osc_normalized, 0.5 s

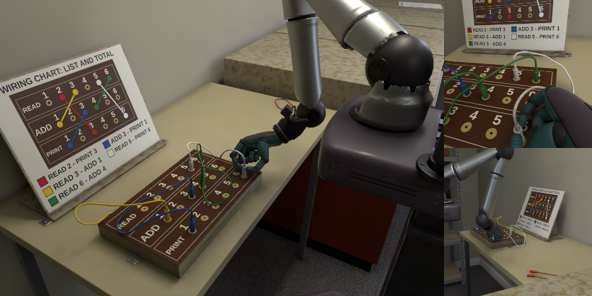R 362 36 56, 1 67 -74, 100 -2 0, 1, tips 18 35 106, 19 57 108, 7 45 63, -10 42 56, -22 41 51. Base. Camera 4 734 612, 44 -73 -52, -85 -52 0

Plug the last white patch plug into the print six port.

[0.001, 0.000, -0.020, 0.000, 0.000, 0.000, 1.00, 0.000, 0.000, 0.000, 0.000, 0.000, 0.000, 0.000, 0.000, 0.000, 0.000, 0.000, 0.000, 0.000, 0.000, 0.000, 0.000, 0.000, 0.000]
